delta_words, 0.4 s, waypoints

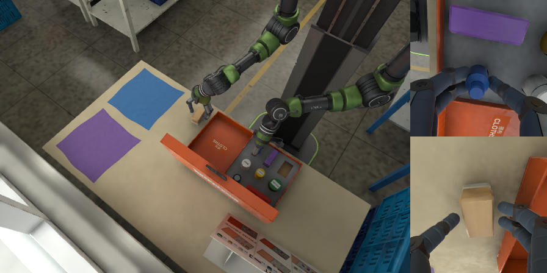R -20 1120 701, -10 98 -18, 87 0 -49, 52, tips 0 -35 145, 12 34 147, -12 35 147. L 241 1111 517, 1 100 3, -53 3 -85, 22, tips 0 20 145, 12 -20 146, -12 -19 146. Base. Camera 1964, 1 89 46, 100 -1 0

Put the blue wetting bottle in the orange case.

R right 0 close 1t500500500i500500500m500499500 L down 4 close 15t500497499i500503499m500503499 B500500500
